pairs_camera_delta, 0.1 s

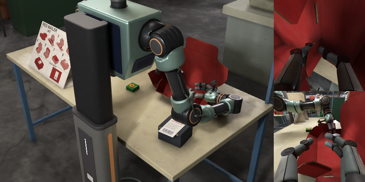R 291 -13 1777, -66 -31 68, 75 -39 54, 28, tips 0 -23 145, 12 22 147, -12 22 147. L 222 -49 2019, 50 83 26, -48 2 88, 0, tips 0 4 143, 12 -7 147, -12 -9 146. Base. Camera 1048, -3 -85 -52

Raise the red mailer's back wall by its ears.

R: position x=+1 y=+0 z=+1 rotation rx=+0.1 ry=+0.0 rz=+0.1 grip=+1 thumb thumb_x=+0 thumb_y=+0 thumb_z=+0 index index_x=+0 index_y=+0 index_z=+0 middle middle_x=+0 middle_y=+0 middle_z=+0 | L: position x=-2 y=+4 z=+3 rotation rx=-0.7 ry=-0.5 rz=+0.6 thumb thumb_x=+0 thumb_y=-13 thumb_z=-5 index index_x=+0 index_y=+31 index_z=-21 middle middle_x=+0 middle_y=+29 middle_z=-18 | base forward=+0 left=+0 turn_left=+0.0
